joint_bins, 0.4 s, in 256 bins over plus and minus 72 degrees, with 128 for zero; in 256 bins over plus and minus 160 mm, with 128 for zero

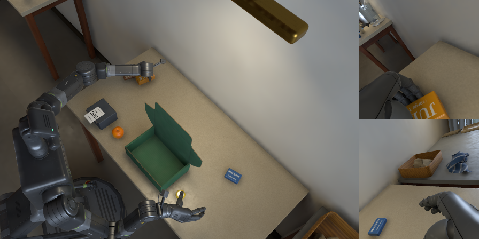R joints 27 15 14 125 10 -87 71, 540 -339 169, 71 42 -57, 50 -86 0, 96, tips 15 -12 123, 21 106 124, 4 106 125, -13 107 122, -28 104 102. L joints 79 43 -75 60 40 -95 116, 609 477 34, 17 3 -99, 14 -99 0, 46, tips 15 -13 124, 21 -75 125, 4 -75 125, -12 -76 122, -28 -90 109. Torso joints 247. Base. Camera 270 -662 1568, 23 45 -86, 93 -37 6

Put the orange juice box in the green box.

128 128 128 128 128 128 128 255 128 128 128 128 128 128 128 128 128 128 128 128 128 128 128 128 128 128 128 128 128 128 78 129 116 127 128 135 127 128 129 127 128 130 127 128 128 128 128 128 128 128
